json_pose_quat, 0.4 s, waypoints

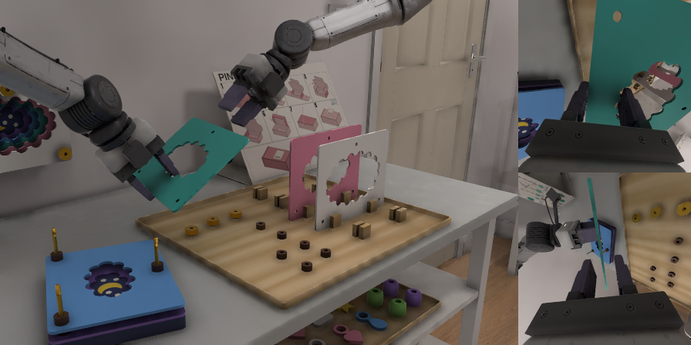R 68 -56 231, 26 70 -66, -19 -64 -75, 32. L 122 92 127, -23 -54 -81, -31 -75 59, 48. Base. Camera -508 675 400, 55 -78 -29, -81 -58 0
{"right": {"position": [0.068, -0.056, 0.231], "rotation": [0.403, -0.901, 0.139, -0.080], "gripper": 0.032}, "left": {"position": [0.122, 0.092, 0.127], "rotation": [0.302, 0.932, -0.189, -0.062], "gripper": 0.048}, "base": [0.000, 0.000, 0.000]}

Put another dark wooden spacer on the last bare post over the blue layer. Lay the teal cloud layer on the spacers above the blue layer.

{"right": {"position": [0.042, -0.100, 0.235], "rotation": [0.319, -0.943, -0.077, -0.063], "gripper": 0.034}, "left": {"position": [0.108, 0.180, 0.136], "rotation": [0.169, 0.958, -0.227, -0.040], "gripper": 0.038}}
